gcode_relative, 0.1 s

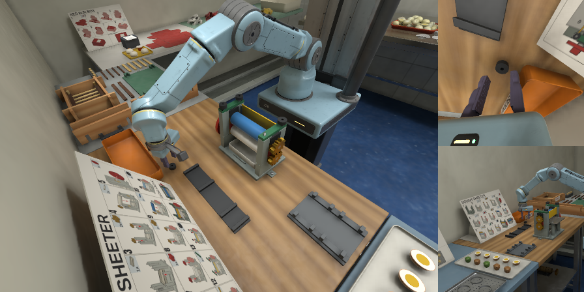R 710 -14 49, 0 0 -100, 87 50 0, 37. Base. Camera 815 449 539, -41 -58 -70, -78 62 -6

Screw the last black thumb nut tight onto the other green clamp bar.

G91 G1 X-0.5 Y-0.4 Z-6.2 A0.0 B0.0 C0.0 S37.9
